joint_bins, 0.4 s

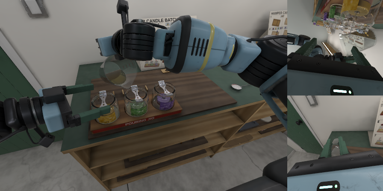R joints 128 27 -85 103 31 -60 73, 668 -21 258, 90 33 -27, 34 -94 0, 22. L joints 127 54 -100 127 -111 9 22, 488 38 173, 36 -90 -25, 93 37 0, 108. Torso joints 363. Base. Head -16 42. Camera 210 -23 411, 71 -20 -68, -28 -96 0

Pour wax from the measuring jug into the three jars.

128 128 128 128 128 128 128 1 128 128 128 128 128 128 128 251 128 128 128 128 128 128
